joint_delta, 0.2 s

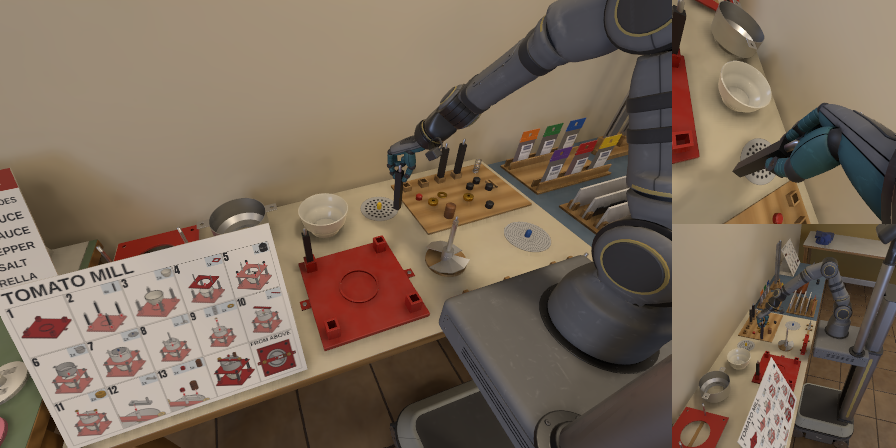R joints -5 20 1 115 56 21 -79, 504 105 963, 1 -1 -100, 81 58 0, 4, tips 13 27 104, 13 50 105, 6 37 53. Torso joints 591. Base. Camera -64 422 1409, 71 -18 -68, -31 -95 -6

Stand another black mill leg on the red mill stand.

R490460564563529509427496t501511497i502490497m500500500 B500500500
